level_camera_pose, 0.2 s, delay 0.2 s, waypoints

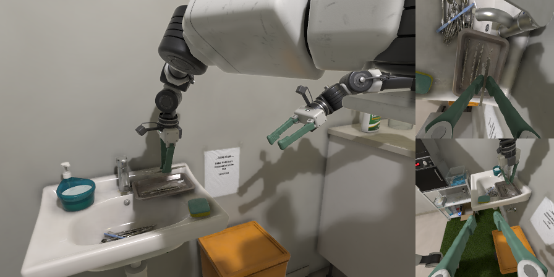R 218 249 812, -81 50 -30, -35 0 94, 45. L -154 355 861, -12 98 13, -41 -17 89, 5. Camera 1236, -1 28 96, 100 2 0
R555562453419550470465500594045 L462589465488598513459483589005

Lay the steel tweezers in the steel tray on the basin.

R555563453419550470465500594044 L457600470490599513459484590000
